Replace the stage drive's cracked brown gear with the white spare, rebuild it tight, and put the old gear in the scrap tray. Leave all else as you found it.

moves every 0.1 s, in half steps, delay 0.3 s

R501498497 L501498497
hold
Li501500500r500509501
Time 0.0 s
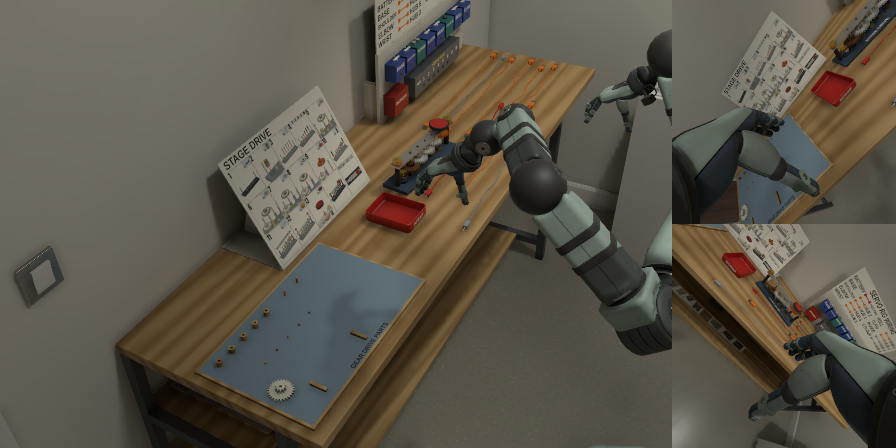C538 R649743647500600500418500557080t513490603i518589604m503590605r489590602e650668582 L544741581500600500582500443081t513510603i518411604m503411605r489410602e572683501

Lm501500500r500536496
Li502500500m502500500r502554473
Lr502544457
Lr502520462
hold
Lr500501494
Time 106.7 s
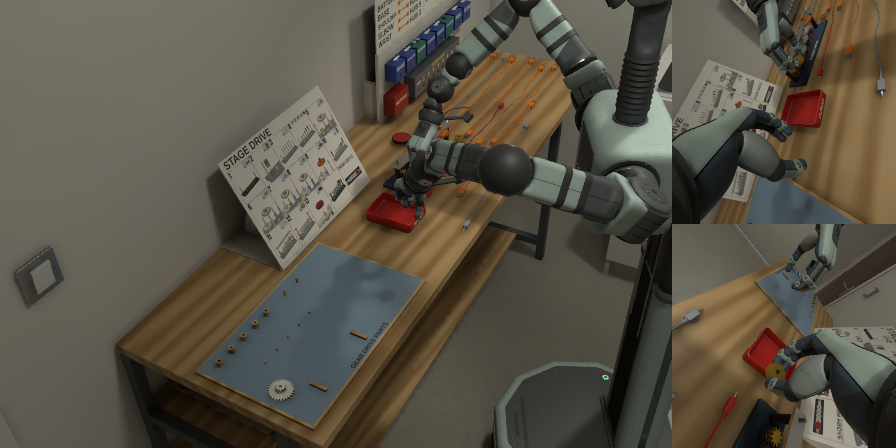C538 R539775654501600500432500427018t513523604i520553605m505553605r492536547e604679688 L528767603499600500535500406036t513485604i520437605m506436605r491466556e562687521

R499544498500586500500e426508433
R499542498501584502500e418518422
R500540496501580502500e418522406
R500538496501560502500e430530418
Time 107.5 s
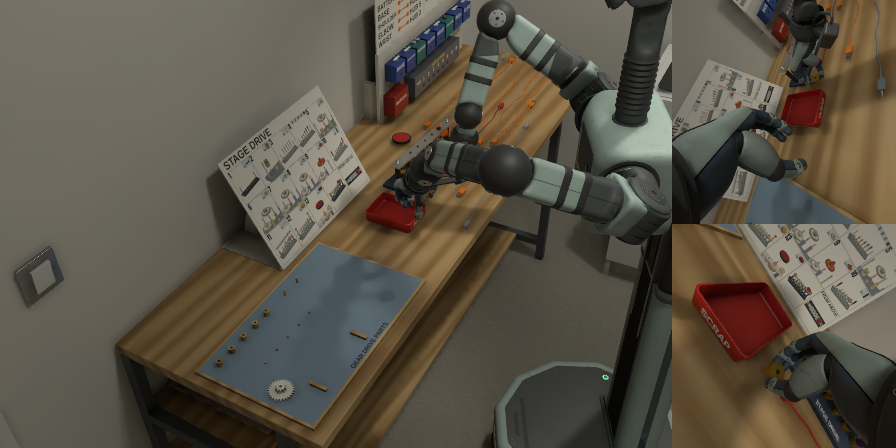C538 R539794653500600500408500540018t513523604i520553605m505553604r492536547e581683666 L528767603499600500535500406036t513485604i520437605m506436605r491466556e562687521

hold
hold
hold
hold
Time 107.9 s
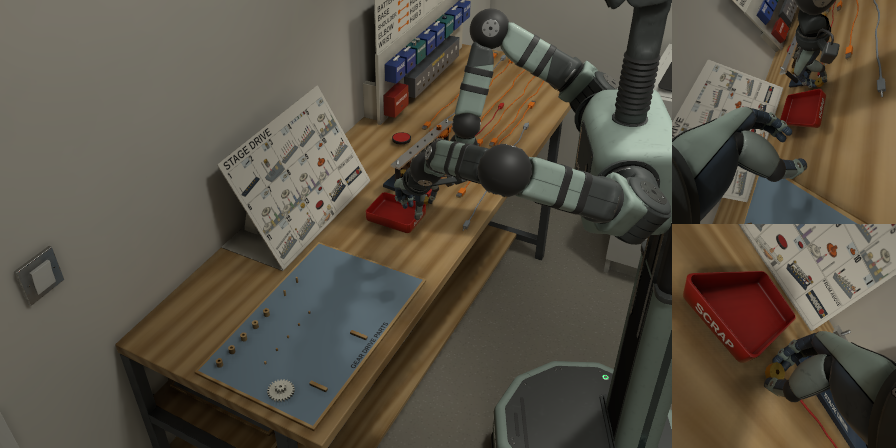C538 R539797654500600500411500545018t513522604i520553605m505553605r492536547e578686664 L528767603499600500535500406036t513485604i520437605m506436605r491466556e562687521

R498500501
hold
hold
hold
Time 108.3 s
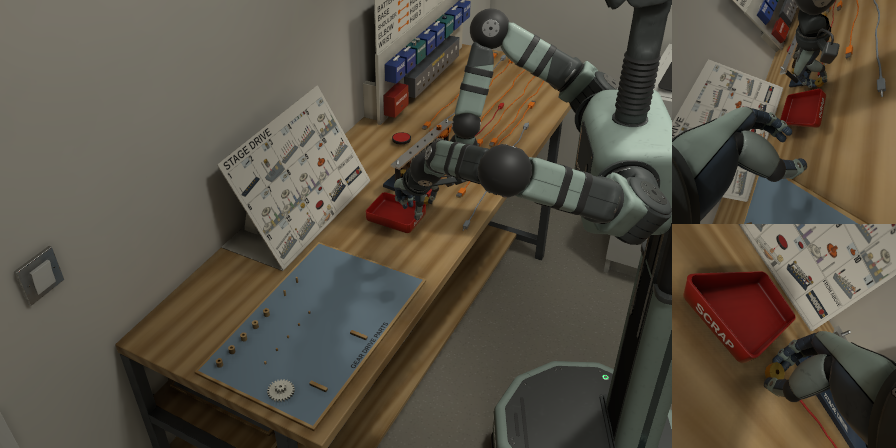C538 R539797654500600500410500545018t513522604i520553605m505553605r492536547e578686664 L528767603499600500535500406036t513485604i520437605m506436605r491466556e562687521

Rt500507498i499496499m500497499
Rt500501500i500499500m500499500
Rt500499500i500501500m500501500
hold
Rt500499500i500501500m500501500
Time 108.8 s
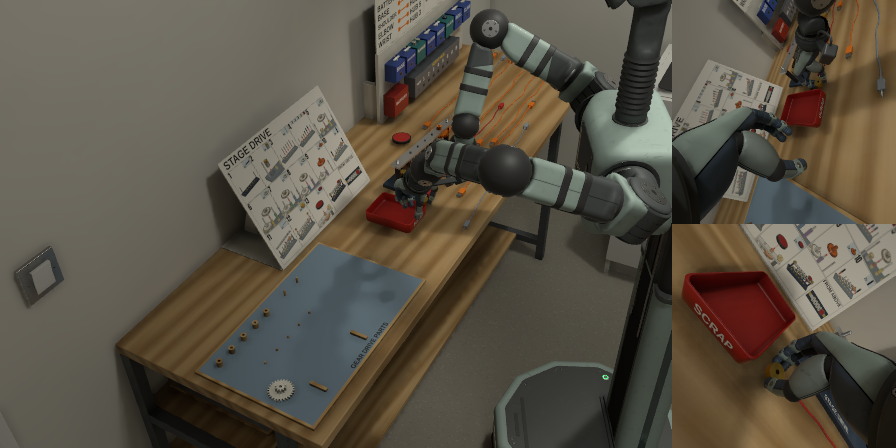C538 R538797654500600500410500545019t513522604i520553605m505553605r492536547e578686664 L528767603499600500535500406036t513485604i520437605m506436605r491466556e562687521

R502494499i500501500m500501500
R502474499t500496500i500504500m500505500
R502452499t500495500i500508500m500507500r500499504
R502430499t500496500
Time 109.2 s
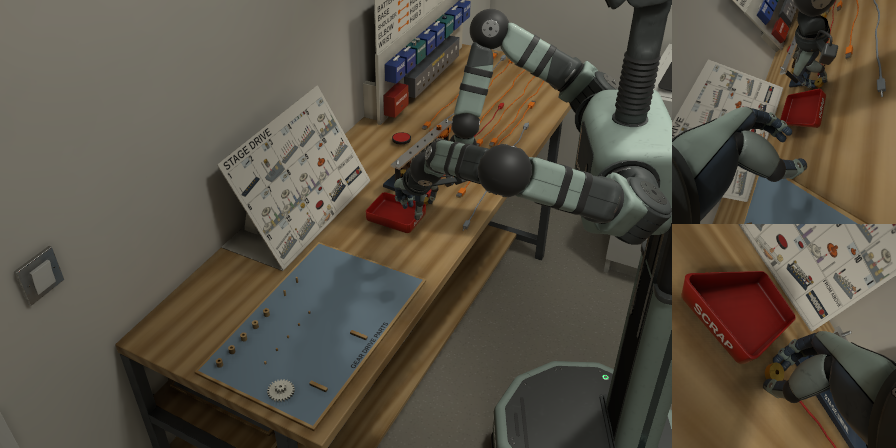C538 R539797654500600500410500545022t513520604i520555605m505555605r492536547e578686664 L528767603499600500535500406036t513485604i520437605m506436605r491466556e562687521

R504418498t500499500r500499505
R502412499m500502500r500499504
R504414503m500501500r500499504
R517426523
